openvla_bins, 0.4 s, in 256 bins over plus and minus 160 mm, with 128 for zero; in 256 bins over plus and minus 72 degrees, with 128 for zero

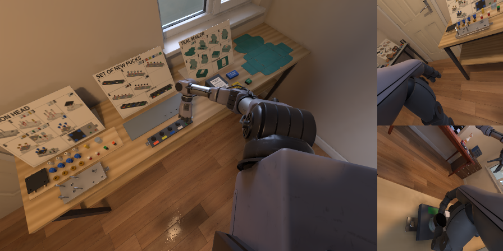R -22 -41 958, -24 45 86, 9 89 -45, 13, tips 15 27 108, 22 64 108, 5 45 63, -12 43 56, -28 40 51. L -233 591 463, 0 45 89, 97 22 -11, 96, tips 15 12 123, 26 -105 124, 5 -106 125, -16 -106 122, -40 -102 103. Base. Camera 865, 0 -45 -89

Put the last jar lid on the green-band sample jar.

125 131 133 129 135 124 0 128 128 128 128 128 128 128 128 128 128 128 128 128 128 128 128 128 128 128 128 128 255 128 128 128 128 128 128 128 128 128 128 128 128 128 128 128 128 128 128
